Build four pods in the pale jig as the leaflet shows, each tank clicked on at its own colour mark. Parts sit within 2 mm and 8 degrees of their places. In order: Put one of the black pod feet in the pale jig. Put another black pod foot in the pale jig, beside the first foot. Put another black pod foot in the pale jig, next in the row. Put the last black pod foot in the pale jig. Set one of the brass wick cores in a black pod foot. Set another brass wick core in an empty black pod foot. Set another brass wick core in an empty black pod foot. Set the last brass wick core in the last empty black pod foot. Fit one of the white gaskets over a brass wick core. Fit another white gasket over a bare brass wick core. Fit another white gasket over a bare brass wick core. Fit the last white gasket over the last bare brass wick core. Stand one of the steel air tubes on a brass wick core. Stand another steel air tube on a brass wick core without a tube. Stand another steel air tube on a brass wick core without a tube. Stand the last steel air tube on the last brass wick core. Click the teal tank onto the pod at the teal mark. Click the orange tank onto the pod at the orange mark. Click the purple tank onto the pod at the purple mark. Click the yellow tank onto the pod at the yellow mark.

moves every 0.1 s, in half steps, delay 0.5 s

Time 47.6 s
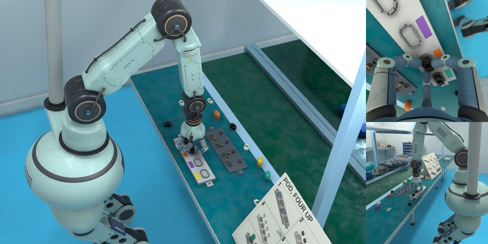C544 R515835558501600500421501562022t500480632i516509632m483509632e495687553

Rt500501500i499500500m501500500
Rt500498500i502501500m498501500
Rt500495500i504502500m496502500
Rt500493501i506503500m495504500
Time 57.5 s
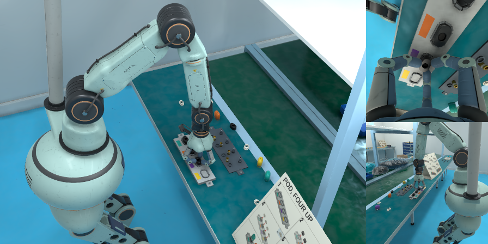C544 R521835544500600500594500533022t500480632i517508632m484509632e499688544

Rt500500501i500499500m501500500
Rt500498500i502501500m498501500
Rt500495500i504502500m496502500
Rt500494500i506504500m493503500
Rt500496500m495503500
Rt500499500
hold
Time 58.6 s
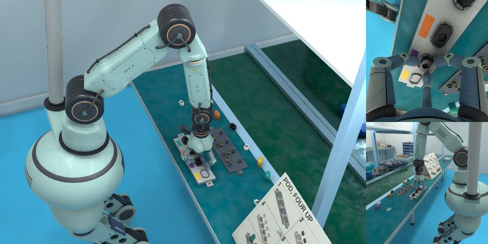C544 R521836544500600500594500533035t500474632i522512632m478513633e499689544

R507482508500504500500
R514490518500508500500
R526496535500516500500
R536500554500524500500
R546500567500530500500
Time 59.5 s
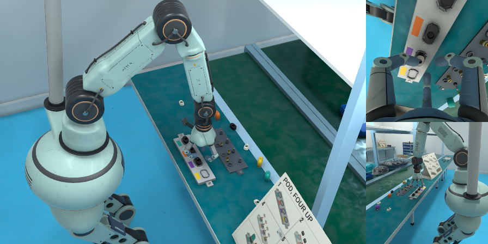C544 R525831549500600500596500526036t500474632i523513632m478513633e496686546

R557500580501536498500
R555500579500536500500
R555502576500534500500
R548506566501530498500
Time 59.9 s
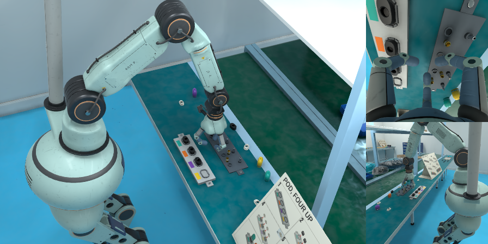C544 R536831564499600500600501502036t500474632i523513632m478513633e498691554

R538512555501524498500
R526514535501516498500
R514512518501508498500
R507508508
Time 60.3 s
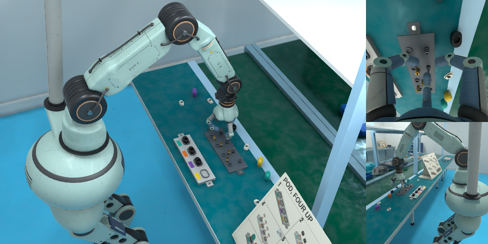C544 R548831581499600499597500475036t500474632i523513632m478513633e501698562

hold
hold
hold
R500502500
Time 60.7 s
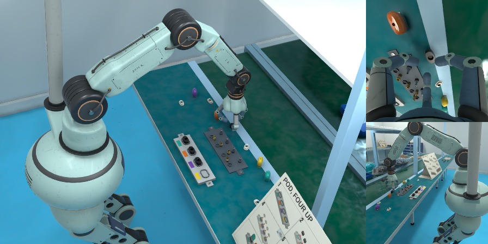C544 R556833593499600499591500458036t500474632i523513632m478513633e503706567

hold
R499506502500498500500
R499512502
R500516500
R500516500
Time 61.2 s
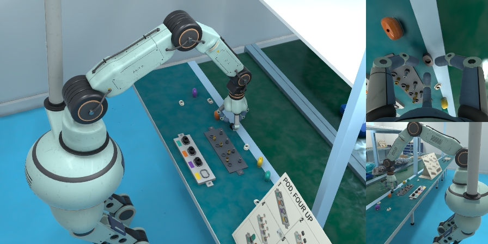C544 R557834594500600500590500457036t500474632i523513632m478513633e504708568

R500512500
R500510500
hold
hold
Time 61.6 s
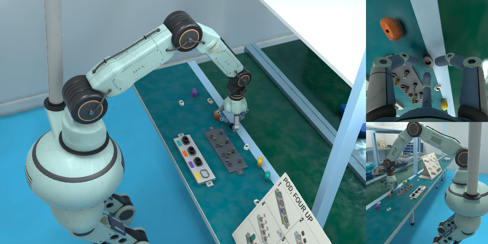C544 R557836594500600500591500458036t500474632i523513632m478513633e504709568

hold
Rt500506500i496498500m504497500
hold
Rt500505500m504497500
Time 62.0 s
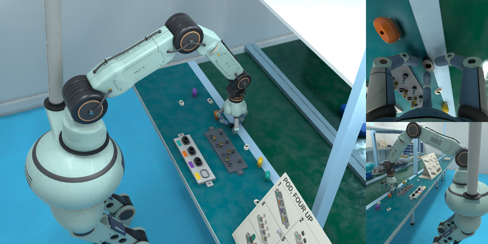C544 R557838594500600500591500458036t500474632i523513632m478513633e505711568

Rt500503500i496498500m504498500
Rt500502500i496498500m504498500
Rt500503500m504498500
Rt500501500i501501500m501500500
Rt500500499i497499499m503499498
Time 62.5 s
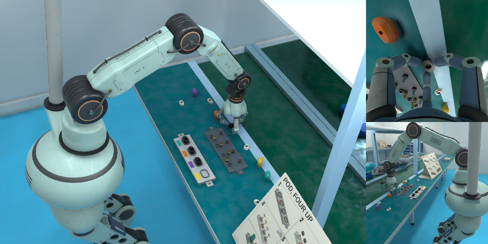C544 R557839594500600500591500458029t500479632i520511632m480511633e505711568

Ri497498498
Rt500501499i496498498m504498498
hold
Rm503499499
hold
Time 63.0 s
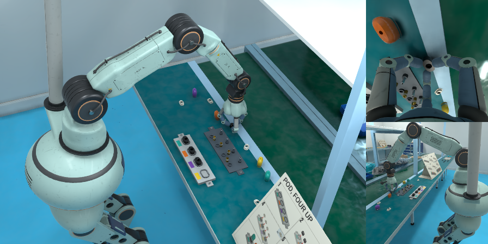C544 R557839594500600500591500458022t500482633i518510633m484509633e505711568

R500496500
R500486500
R497474495
R493464487
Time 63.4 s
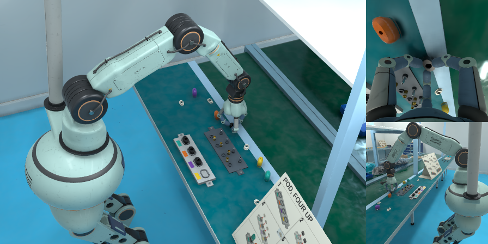C544 R557839594500600500591500458022t500481632i517509632m484509633e505711568

R487464472500502500500
R477470451500506500500
R468482431500508500500
R460492418500510500500
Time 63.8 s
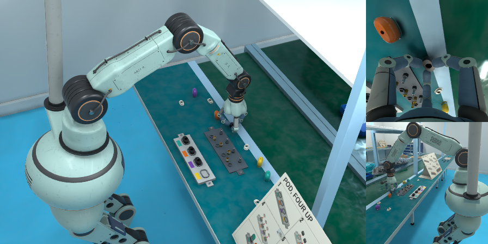C544 R557837594500600500591500458022t500481632i517509632m484509633e505710568

R455498411499510502500
R456500410499510502500
R455500409499510502500m503498498
R455500409499510502500
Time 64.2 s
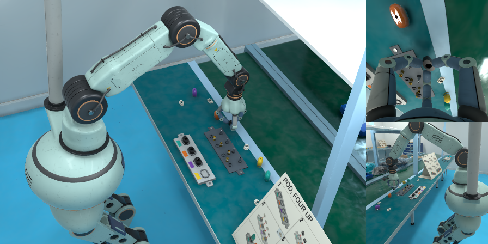C544 R554830588500600500590500456022t500481632i517509632m484509633e502701564

R455500409500510500500
R455502406500510500500
R456500410499510502500
R457502413499510502500
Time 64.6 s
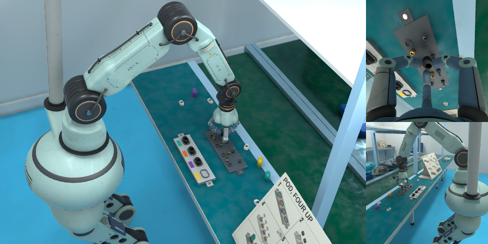C544 R545829569500600500586500450021t500481632i517509632m484509633e500693555

R463506425499508502500i497498499
R469510440499506502500
R479512458
R489512479498502499500m504500498
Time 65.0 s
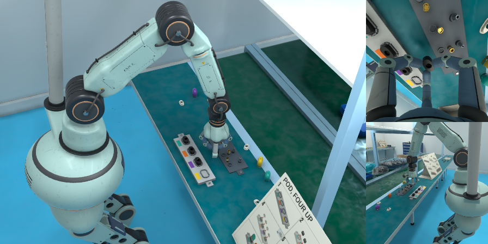C544 R535829550501600501582500443021t500481632i517509632m484508633e498687545

R496510492
hold
hold
R500500500
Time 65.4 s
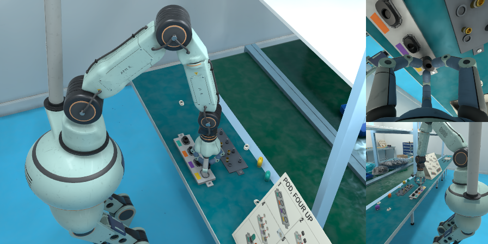C544 R527830533500600501579501438021t500481632i517509632m484508633e498686536

hold
R500500500500502500500
R501502498
R501504498500504500500
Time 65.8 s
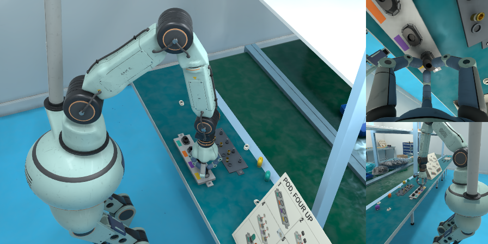C544 R525832530500600500578500438021t500481632i517509633m484509632e499687534

R501508498
R500512500500504500500
R498514499i496499498m502499499
R498512499
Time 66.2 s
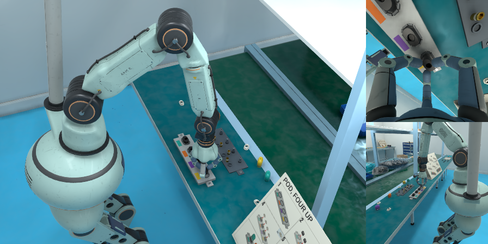C544 R525832530500600500578500437021t500481632i517509633m484509632e499687534

R500508500
hold
hold
R500496500
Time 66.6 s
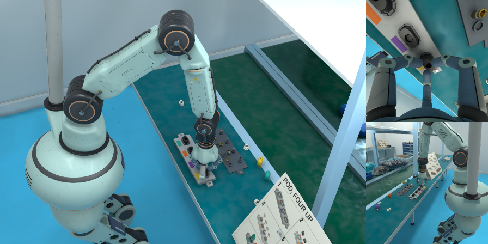C544 R525834530500600500576500435021t500481632i517509633m484509632e500688534

R500490500
R500484500
R500484500
R500490500
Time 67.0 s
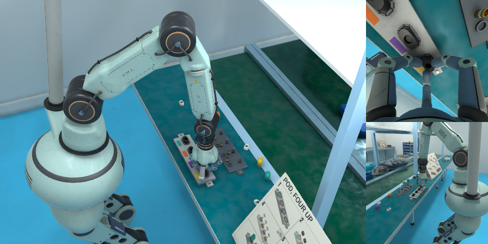C544 R525835530500600500576500435021t500481632i517508632m484508632e501689534

hold
hold
hold
R500500500500494500500
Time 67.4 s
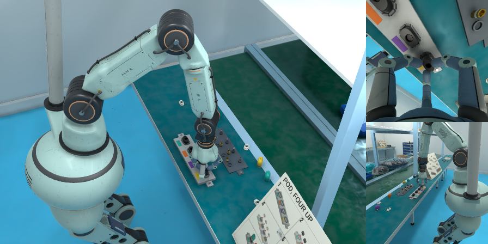C544 R525833530500600500576500435021t500481632i517509632m484508633e499687534

R500502500500490500500
R500506500500490500500
R501510498500490500500
R501514498
R500514500
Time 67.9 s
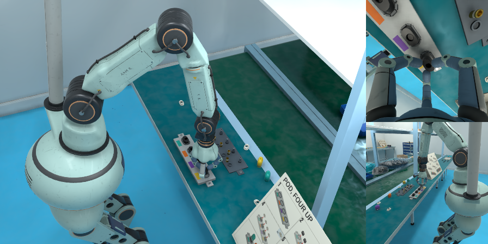C544 R525832530500600500576500435021t500481632i517509632m484508633e499686534

R499510502
R500508500
hold
hold
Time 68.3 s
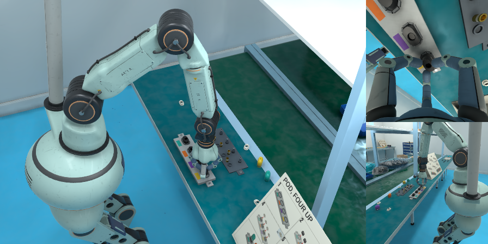C544 R525833530500600500581500441021t500481632i517509632m484508633e499687534

hold
Rt500501500i498499500m501500500
Rt500500501i499500500m501500500
Rt500498500i502501500m498501500
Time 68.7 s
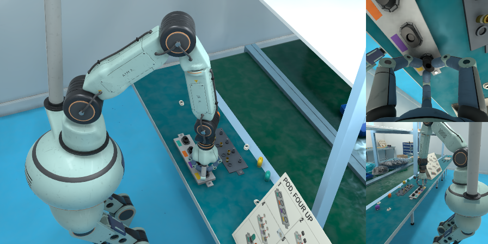C544 R525835530500600500581500441021t500481632i517509632m484508632e501689534

Rt500495500i504502500m496502500
Rm496502500
Ri502501500m496502500
Ri501501500m498502500
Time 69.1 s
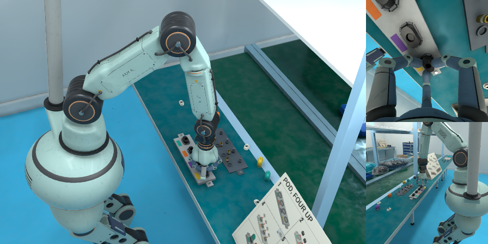C544 R525836530500600500581500441021t500481632i517509632m484508632e501689534

Rm499502500
R500494500
R500486500
R499478502i500501500
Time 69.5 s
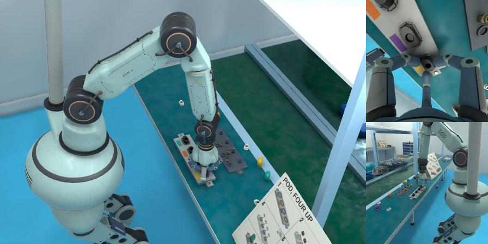C544 R525836530500600500581500441029t500476632i520511632m481510632e501690534

R499470504
R505472517500502500500
R510482536500504500500
R515494558500506503500
R521498580500508500500
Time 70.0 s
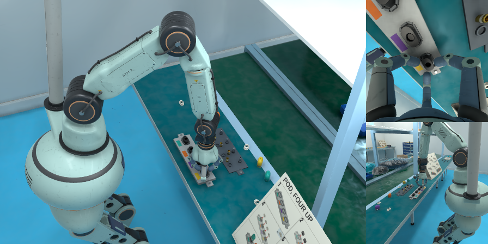C544 R525835530500600500581500441032t500476632i521511632m479512632e500688534

R524500595500510500500
R526500602500512500500
R526500602502512501500
R526502602503510500500
